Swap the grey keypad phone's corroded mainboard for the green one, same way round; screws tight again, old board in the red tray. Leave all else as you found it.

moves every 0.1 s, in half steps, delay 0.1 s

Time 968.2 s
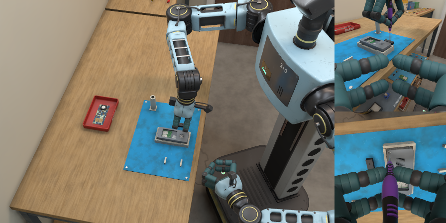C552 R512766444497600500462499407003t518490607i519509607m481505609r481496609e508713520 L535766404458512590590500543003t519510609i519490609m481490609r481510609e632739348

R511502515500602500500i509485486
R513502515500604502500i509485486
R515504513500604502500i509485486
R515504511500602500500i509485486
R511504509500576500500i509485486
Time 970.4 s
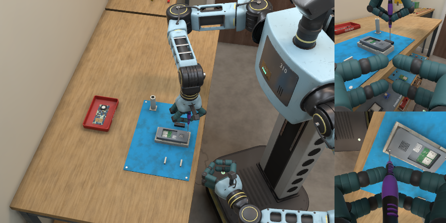C552 R514763447498600502404499472003t518490607i519509608m481505609r481496609e508714522 L535766404458512590590500543003t519510609i519490609m481490609r481510609e632739348

Ri509485486
Ri509485486
R500500502500496500500i509485486
R496500500500462500500i509485486
R490500495500422500500i509485486
R485500491500388500500i509485486
R485498487500370500500i509485486
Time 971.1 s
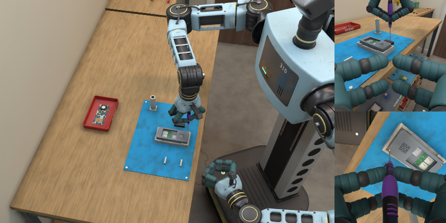C552 R513763447498600502418499442003t518490607i519509608m481505609r481496609e508713522 L535766404458512590590500543003t519510609i519490609m481490609r481510609e632739348

R486498483500364500500i509485486
R490498483498368500500i509485486
R495500486498402500500i509485486
R499500494498442500500i509485486
Ri509485486
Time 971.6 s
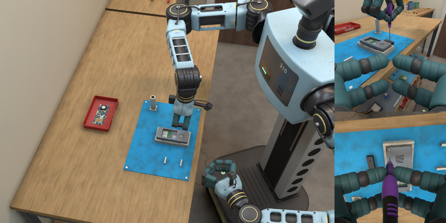C552 R511763443497600499483499402003t518490607i519509608m481505609r481496609e508712520 L535766404458512590590500543003t519510609i519490609m481490609r481510609e632739348

R500498502i509485486
Ri509485486
Ri509485486
Ri509485486
R502502502i509485486
R504506502i509485486
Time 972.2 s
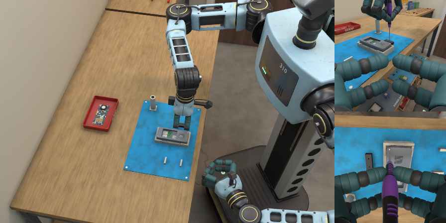C552 R511763443497600499486499401003t518490607i519509607m481505609r481496609e508712520 L535766404458512590590500543003t519510609i519490609m481490609r481510609e632739348

R504510502i509485486
R504510502502500500500i509485486
R502508502i509485486
R502506502i509485486
R502506502i509485486
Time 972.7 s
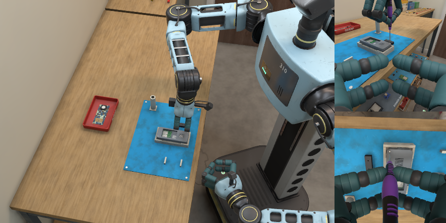C552 R511765443497600500486500401003t518490607i519509608m481505609r481496609e508713519 L535766404458512590590500543003t519510609i519490609m481490609r481510609e632739348

R502506504i509485486
Ri509485486
Ri509485486
R500502502i509485486
Ri509485486
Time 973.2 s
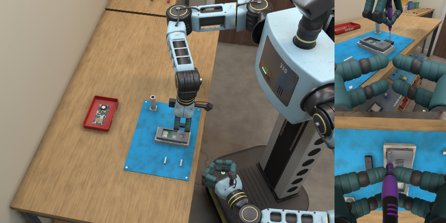C552 R511766443497600500486500401003t518490607i519509607m481505609r481496609e508713520 L535766404458512590590500543003t519510609i519490609m481490609r481510609e632739348

Ri509485486
Ri509485486
Ri509485486
Ri509485486
R502502504498506500500i509485486
R505504510500544500500i509485486
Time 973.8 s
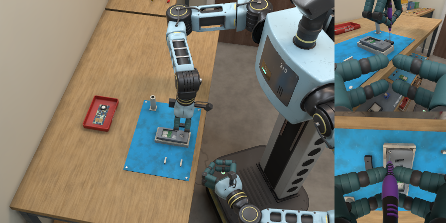C552 R511766443498600500485500401003t518490607i519509607m481505609r481496609e508713520 L535766404458512590590500543003t519510609i519490609m481490609r481510609e632739348

R507504515500592502500i509485486
R512504519500630502500i509485486
R516504521500650502500i509485486
R520504518500656500500i509485486
R522504516500658500500i509485486
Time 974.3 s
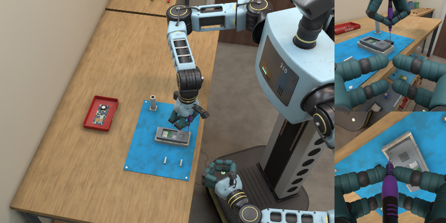C552 R513766446498600501419499442003t518490607i519509607m481505609r481496609e508715521 L535766404458512590590500543003t519510609i519490609m481490609r481510609e632739348

R523504510500660500500i509485486
R524504504502660500500i509485486
R524504498502660500500i509485486
R526504494502658500500i509485486
R523504490502658502500i509485486
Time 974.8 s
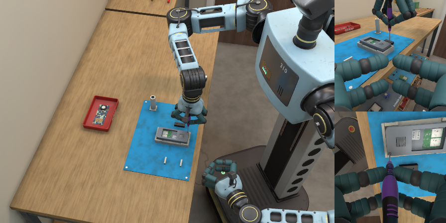C552 R518766446501600503411499546003t518490607i519509607m481505609r481496609e509718521 L535766404458512590590500543003t519510609i519490609m481490609r481510609e632739348

R519504484500658502500i509485486
R514506481500660500500i509485486
R508504479500660500500i509485486
R504504478500660500500i509485486
R498504478500660500500i509485486
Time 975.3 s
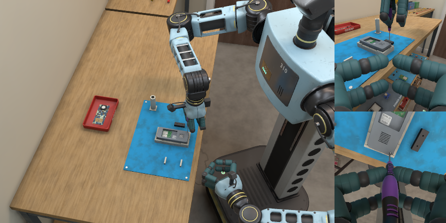C552 R520766442502600501500499600003t518490607i519509607m481505609r481496609e509721517 L535766404458512590590500543003t519510609i519490609m481490609r481510609e632739348

R494504480500658500500i509485486
R488504481500658500500i509485486
R485504485500658498500i509485486
R481504488498660500500i509485486
R479504494498660500500i509485486
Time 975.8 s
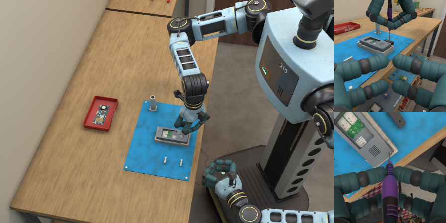C552 R518766438502600499589499546003t518490607i519509607m481505609r481496609e510724514 L535766404458512590590500543003t519510609i519490609m481490609r481510609e632739348

R478506498498660500500i509485486e502506502
R476506504500658500500i509485486e501500506
R477504510500660500500i509485486e501500508
R479504516500660500500i509485486 L500500502
R481504518498654500500i509485486
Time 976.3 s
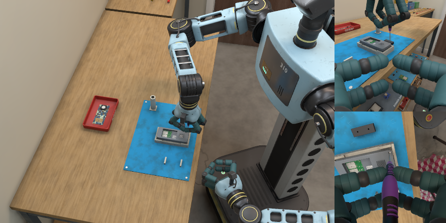C552 R513766439499600498581500442003t518490607i519509607m481505609r481496609e511724515 L535766404458512590590500543003t519510609i519490609m481490609r481510609e631739349

R487504515498614502500i509485486
R493506511500568500500i509485486
Ri509485486
R500506504500510500500i509485486
R500504502i509485486
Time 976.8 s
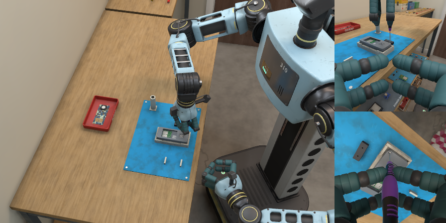C552 R512766440499600499543499410003t518490607i519509607m481505609r481496609e511726516 L535766404458512590590500543003t519510609i519490609m481490609r481510609e631739349

Ri509485486
Ri509485486
Ri509485486
R500502502i509485486
R500494502i509485486
R500490502500494502500i509485486
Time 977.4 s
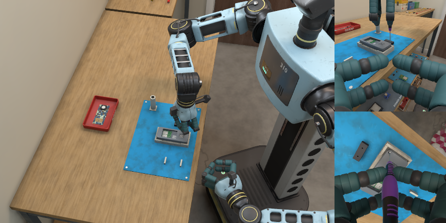C552 R512766440499600499542499409003t518490607i519509607m481505609r481496609e511726516 L535766404458512590590500543003t519510609i519490609m481490609r481510609e631739349

R502490500498482502500i509485486
R506492497498454502500i509485486
R511494493500412500500i509485486
R515496491500378500500i509485486
R519496488500358500500i509485486
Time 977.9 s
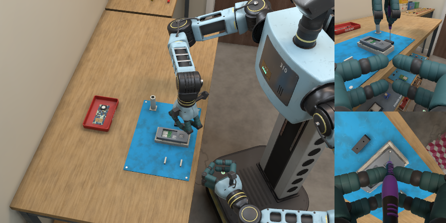C552 R513764439499600498574500433003t518490607i519509607m481505609r481496609e510724515 L535766404458512590590500543003t519510609i519490609m481490609r481510609e631739349

R521496492500350500500i509485486
R526496496500346498500i509485486
R526494502500346498500i509485486
R525496508500346498500i509485486
R521496512498346500500i509485486
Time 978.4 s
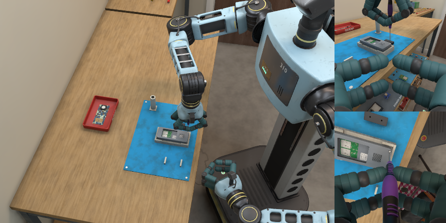C552 R517764438502600498595499531003t518490607i519509607m481505609r481496609e510721514 L534766404458512590590500543003t519510609i519490609m481490609r481510609e631739349

R520496516500346500500i509485486
R516496521500346500500i509485486
R512496523500346500500i509485486
R508498525500346498500i509485486
R502500528500346498500i509485486
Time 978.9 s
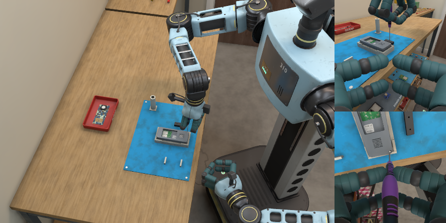C552 R520763442502600501518499598003t518490607i519509607m481505609r481496609e509718517 L534766404458512590590500543003t519510609i519490609m481490609r481510609e631739349

R498500526500346498500i509485486
R492498525500346500500i509485486
R488498521500346500500i509485486
R484500520500346500500i509485486
R481500516500346498500i509485486
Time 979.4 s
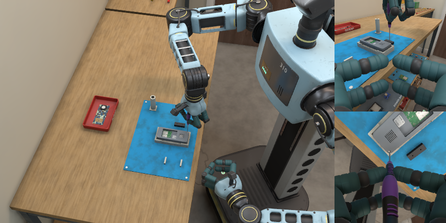C552 R519763446501600503422499563003t518490607i519509607m481505609r481496609e509715520 L534766404458512590590500543003t519510609i519490609m481490609r481510609e631739349

R477498512500346498500i509485486
R476498506500346500500i509485486
R476498500498346500500i509485486
R478500496498346500500i509485486
R479500490500346500500i509485486
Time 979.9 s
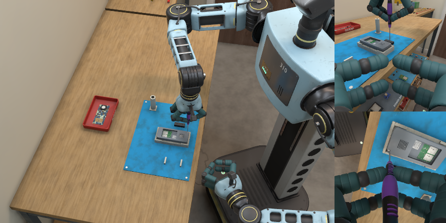C552 R514763447498600502407499462003t518490607i519509607m481505609r481496609e508713522 L534766404458512590590500543003t519510609i519490609m481490609r481510609e631739349

R483500487500346500500i509485486
R488498483500346500500i509485486
R493498485500368500500i509485486
R497498488500412500500i509485486
Ri509485486
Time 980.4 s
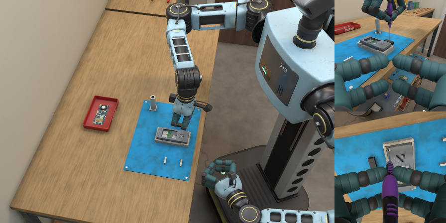C552 R511763443497600500478500402003t518490607i519509607m481505609r481496609e508712520 L534766404458512590590500543003t519510609i519490609m481490609r481510609e631739349

R500500500500484500500i509485486
Ri509485486
Ri509485486
Ri509485486
Ri509485486
R502502502498500500500i509485486
R504506502i509485486
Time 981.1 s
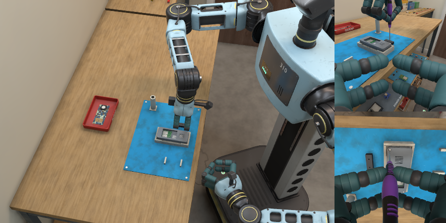C552 R511763443497600500485500401003t518490607i519509607m481505609r481496609e508712520 L534766404458512590590500543003t519510609i519490609m481490609r481510609e631739349

R504508502i509485486
R504510502i509485486
R502508502i509485486
R502508502i509485486
R502506502i509485486
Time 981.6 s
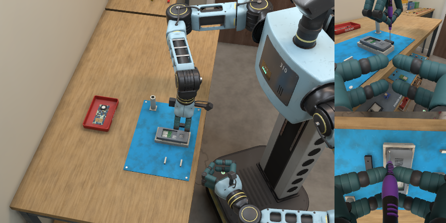C552 R511765443497600499485499401003t518490607i519509607m481505609r481496609e508712520 L534766404458512590590500543003t519510609i519490609m481490609r481510609e631739349

R502506502i509485486
Ri509485486
Ri509485486
Ri509485486
Ri509485486
Ri509485486
Ri509485486
R503502506500522500500i509485486
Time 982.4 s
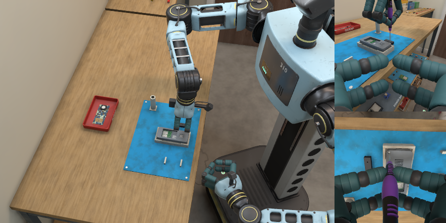C552 R511766443497600499485499401003t518490607i519509607m481505609r481496609e508713520 L535766404458512590590500543003t519510609i519490609m481490609r481510609e631739349

R505504514500568500500i509485486
R508504519500612500500i509485486
R514504521500642500500i509485486
R518504520500654502500i509485486
R522504516502658502500i509485486
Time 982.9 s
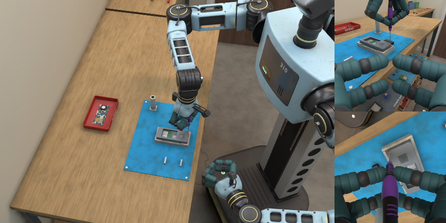C552 R513766446498600501425499433003t518490607i519509607m481505609r481496609e508714522 L535766404458512590590500543003t519510609i519490609m481490609r481510609e631739349

R523504512502660500500i509485486
R525504508502658500500i509485486
R524504504500658500500i509485486
R524504498500658500500i509485486
R523504492502660500500i509485486
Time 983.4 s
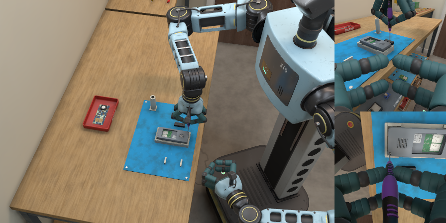C552 R518766447500600502407499536003t518490607i519509607m481505609r481496609e509717521 L535766404458512590590500543003t519510609i519490609m481490609r481510609e631739349

R521504488502660500500i509485486
R517504482502660500500i509485486
R512504481500658500500i509485486
R506504479500658500500i509485486
R502504478500658500500i509485486
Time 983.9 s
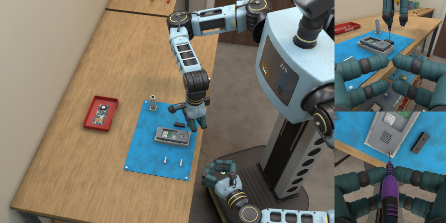C552 R521766443502600501489499599003t518490607i519509607m481505609r481496609e509720518 L535766404458512590590500543003t519510609i519490609m481490609r481510609e631739349

R496506478500660498500i509485486
R490506481500660498500i509485486
R486504483500660498500i509485486
R483504487500660500500i509485486
R479506492500658500500i509485486
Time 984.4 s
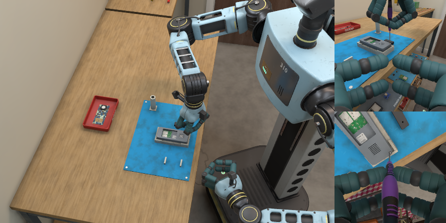C552 R519766439502600498584499555003t518490607i519509607m481505609r481496609e510723515 L535766404458512590590500543003t519510609i519490609m481490609r481510609e631739349

R478506496500658500500i509485486
R476506500500658500500i509485486e500504504
R476504506500660500500i509485486e500504504
R477504512500660500500i509485486e501506510
R481504518498660500500i509485486e503514514
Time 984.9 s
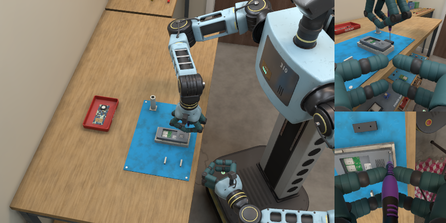C552 R514766438500600498587499451003t518490607i519509607m481505609r481496609e510724515 L535766404458512590590500543003t519510609i519490609m481490609r481510609e631739348

R485504517498638500500i509485486
R491506513498592502500i509485486
R497506508i509485486
Ri509485486
Ri509485486
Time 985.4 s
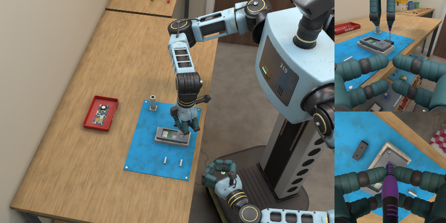C552 R512766440498600498543499410003t518490607i519509607m481505609r481496609e511726516 L535766404458512590590500543003t519510609i519490609m481490609r481510609e631739348

Ri509485486
R500506502500500500500i509485486
Ri509485486
Ri509485486
Ri509485486
Ri509485486
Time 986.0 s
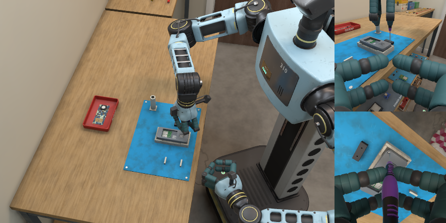C552 R512766440498600498542499409003t518490607i519509607m481505609r481496609e511726516 L535766404458512590590500543003t519510609i519490609m481490609r481510609e631739348

Ri509485486
Ri509485486
Ri509485486
Ri509485486
R500504504i509485486
R500500504i509485486
R500492504i509485486
R500490502500492500500i509485486
R502490500500480500500i509485486
R508492495500446500500i509485486
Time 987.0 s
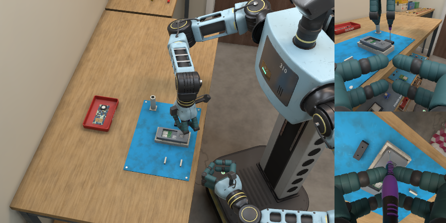C552 R512765440498600498546499411003t518490607i519509607m481505609r481496609e511725516 L534766404458512590590500543003t519510609i519490609m481490609r481510609e631739348

R513494491498406500500i509485486
R517496488498372500500i509485486
R519496490498354500500i509485486
R522496494500348500500i509485486
R524496498500346500500i509485486
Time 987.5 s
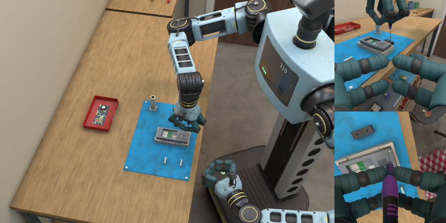C552 R515764438500600497596499472003t518490607i519509607m481505609r481496609e510723515 L534766404458512590590500543003t519510609i519490609m481490609r481510609e632739348

R524496504500346500500i509485486
R525496508500346500500i509485486
R521496514498346500500i509485486
R520496518500346500500i509485486
R516498523500346500500i509485486
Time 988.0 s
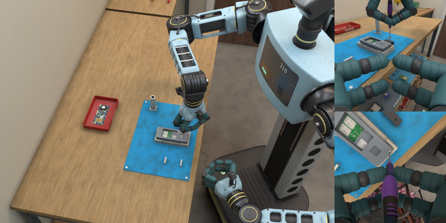C552 R519763439502600499571499571003t518490607i519509607m481505609r481496609e509720515 L534766404458512590590500543003t519510609i519490609m481490609r481510609e631739348

R512496525500346500500i509485486
R506498526500346498500i509485486
R500498526500346498500i509485486
R496500524500346498500i509485486
R490498525500346500500i509485486
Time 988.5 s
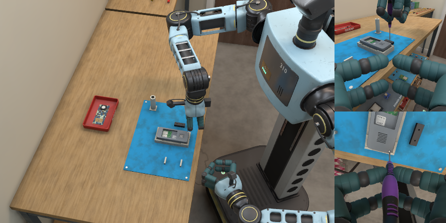C552 R520763444503600502472499596003t518490607i519509607m481505609r481496609e509717518 L534766404458512590590500543003t519510609i519490609m481490609r481510609e631739348

R486500521500346500500i509485486
R484500520500346500500i509485486
R481500514500346500500i509485486
R479498510500346500500i509485486
R476498504500346500500i509485486
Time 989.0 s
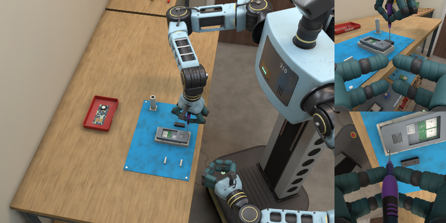C552 R517763447499600503402499521003t518490607i519509607m481505609r481496609e508715521 L534766404458512590590500543003t519510609i519490609m481490609r481510609e631739348

R476498500500346500500i509485486
R477500494500344500500i509485486
R481498490500344500500i509485486
R485498485500344500500i509485486
R488498481500346500500i509485486
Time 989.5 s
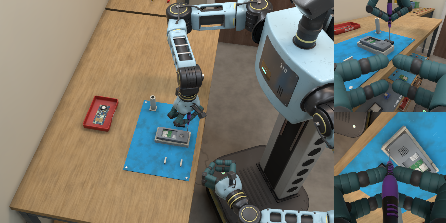C552 R512763445497600501435499424003t518490607i519509607m481505609r481496609e508712521 L534766404458512590590500543003t519510609i519490609m481490609r481510609e632739348

R493500485500376500500i509485486
R497500490498422500500i509485486
Ri509485486
Ri509485486
Ri509485486
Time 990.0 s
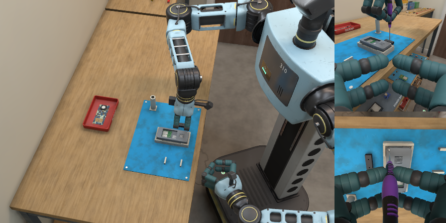C552 R511763443497600499485499401003t518490607i519509607m481505609r481496609e508712520 L534766404458512590590500543003t519510609i519490609m481490609r481510609e632739348

R500498502500500500500i509485486
Ri509485486
Ri509485486
R502500502i509485486
R504504502500498500500i509485486
R504508502i509485486
R504510502i509485486
